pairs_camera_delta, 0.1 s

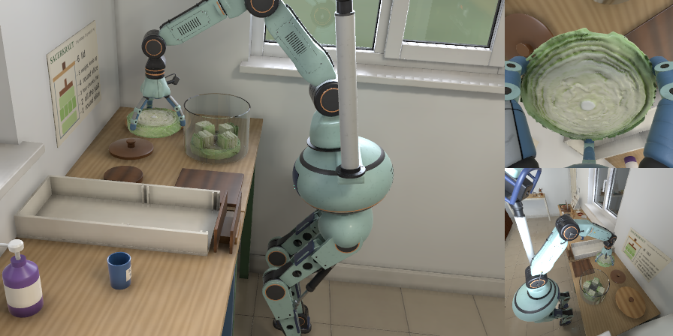R -311 -153 1866, -6 88 47, 37 46 -81, 142, tips 0 -89 142, 76 44 142, -82 48 137. Base. Camera 924, 5 -88 -47

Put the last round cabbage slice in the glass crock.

position x=+39 y=-44 z=+13 rotation rx=+0.1 ry=+0.2 rz=-0.4 thumb thumb_x=+0 thumb_y=+29 thumb_z=+8 index index_x=-40 index_y=-24 index_z=+8 middle middle_x=+40 middle_y=-26 middle_z=+12 | base forward=+0 left=+0 turn_left=+0.0
